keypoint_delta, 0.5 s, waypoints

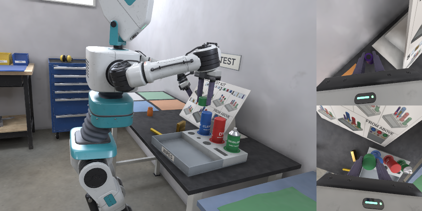R 254 295 1157, 0 100 0, 64 1 -77, 49. L 291 419 1599, 56 82 -13, -22 0 -98, 26. Base. Camera 489, 2 28 96, 100 -8 0

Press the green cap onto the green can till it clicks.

R585503326509501498494500498 L500500500501500505499500496 B500500500
